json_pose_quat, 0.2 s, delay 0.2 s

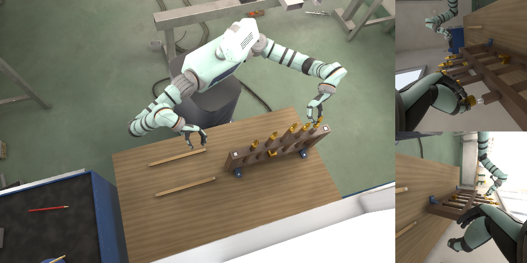R 408 -377 253, 68 -19 -70, 26 97 0, 34, tips 13 16 105, 18 62 105, 4 62 105. L 639 81 312, 74 -27 -62, 28 96 -8, 11, tips 10 -27 105, 18 -48 103, 2 -54 104. Base. Camera 710 -614 1224, -33 26 -91, 60 80 1
{"right": {"position": [0.408, -0.377, 0.253], "rotation": [0.381, 0.120, 0.915, -0.051], "gripper": 0.034, "thumb": [0.013, 0.016, 0.105], "index": [0.018, 0.062, 0.105], "middle": [0.004, 0.062, 0.105]}, "left": {"position": [0.639, 0.081, 0.312], "rotation": [0.427, 0.113, 0.892, -0.096], "gripper": 0.011, "thumb": [0.010, -0.027, 0.105], "index": [0.018, -0.048, 0.103], "middle": [0.002, -0.054, 0.104]}, "base": [0.000, 0.000, 0.000]}

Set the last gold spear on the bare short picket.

{"right": {"thumb": [0.012, 0.016, 0.105], "index": [0.019, 0.063, 0.105], "middle": [0.004, 0.063, 0.105]}, "left": {"position": [0.656, 0.080, 0.314], "rotation": [0.465, 0.154, 0.868, -0.085], "gripper": 0.000, "thumb": [0.009, -0.040, 0.101], "index": [0.017, -0.044, 0.101], "middle": [0.003, -0.046, 0.101]}}
